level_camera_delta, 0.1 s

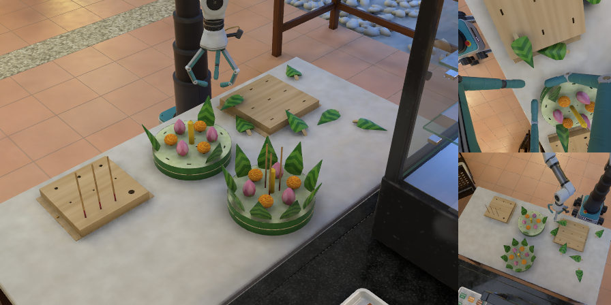R -53 943 1508, -1 100 -6, -12 -6 -99, 43, tips 0 -27 168, 24 14 169, -25 15 170. Base. Camera 1056, -1 62 78, 100 1 0

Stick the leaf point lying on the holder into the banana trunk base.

R525511528502460503485t500507499i492496499m508495498 B500500500
